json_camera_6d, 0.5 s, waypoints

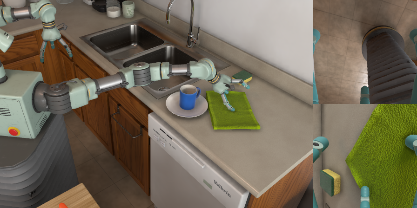R 378 -41 1484, 72 48 50, -69 57 44, 127, tips 0 -70 147, 65 38 146, -60 35 147. L -526 -263 1610, -1 78 62, 99 9 -9, 142, tips 0 82 147, 71 -41 147, -71 -41 147. Camera 936, 1 -78 -62
{"right": {"position": [0.378, -0.041, 1.484], "rotation": [0.075, 0.663, -0.745, -0.693, 0.571, 0.439], "gripper": 0.127, "thumb": [0.000, -0.070, 0.147], "index": [0.065, 0.038, 0.146], "middle": [-0.060, 0.035, 0.147]}, "left": {"position": [-0.526, -0.263, 1.610], "rotation": [0.123, -0.617, 0.777, 0.992, 0.087, -0.088], "gripper": 0.142, "thumb": [0.000, 0.082, 0.147], "index": [0.071, -0.041, 0.147], "middle": [-0.071, -0.041, 0.147]}}

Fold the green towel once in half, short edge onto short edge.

{"right": {"position": [0.382, -0.046, 1.490], "rotation": [0.072, 0.682, -0.728, -0.693, 0.559, 0.456], "gripper": 0.142, "thumb": [0.000, -0.079, 0.147], "index": [0.075, 0.052, 0.142], "middle": [-0.068, 0.039, 0.147]}, "left": {"position": [-0.526, -0.263, 1.610], "rotation": [0.123, -0.618, 0.776, 0.992, 0.086, -0.088], "gripper": 0.142, "thumb": [0.000, 0.082, 0.147], "index": [0.071, -0.041, 0.147], "middle": [-0.071, -0.041, 0.147]}}
